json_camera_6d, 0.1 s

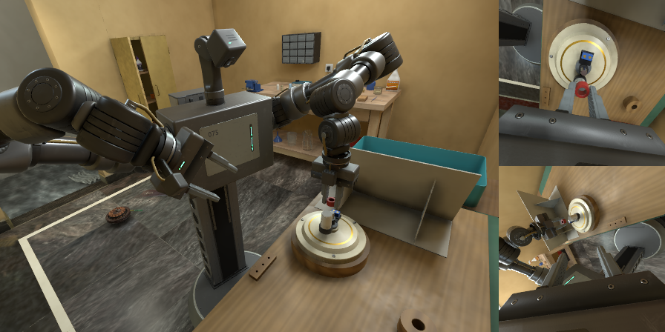R -55 32 476, 63 39 67, -53 85 0, 56. L 231 98 679, 7 88 48, 78 25 -58, 24. Base. Camera 634, -7 -87 -48
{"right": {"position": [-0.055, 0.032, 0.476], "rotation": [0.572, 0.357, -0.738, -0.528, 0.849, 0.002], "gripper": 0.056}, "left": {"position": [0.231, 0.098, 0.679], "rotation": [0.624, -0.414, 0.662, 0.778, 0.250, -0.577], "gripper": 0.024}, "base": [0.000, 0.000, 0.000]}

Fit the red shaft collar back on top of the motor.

{"right": {"position": [-0.055, 0.032, 0.476], "rotation": [0.572, 0.356, -0.739, -0.528, 0.849, 0.000], "gripper": 0.056}, "left": {"position": [0.235, 0.105, 0.689], "rotation": [0.624, -0.413, 0.663, 0.778, 0.249, -0.577], "gripper": 0.000}, "base": [0.000, 0.000, 0.000]}
